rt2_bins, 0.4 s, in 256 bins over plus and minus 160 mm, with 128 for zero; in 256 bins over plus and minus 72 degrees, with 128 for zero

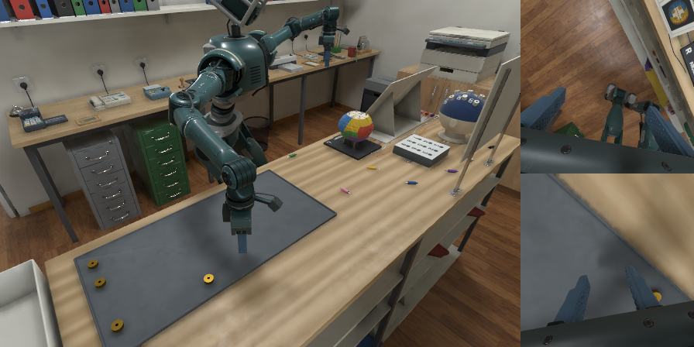R 309 -723 71, -1 -1 -100, 34 -94 1, 50. L 368 331 284, 0 0 -100, 19 -98 0, 110. Base. Camera 527 -1224 642, -26 79 -56, 95 30 -2

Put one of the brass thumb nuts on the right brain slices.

0 122 107 116 129 128 132 139 128 128 128 128 128 128 0 128 128 128
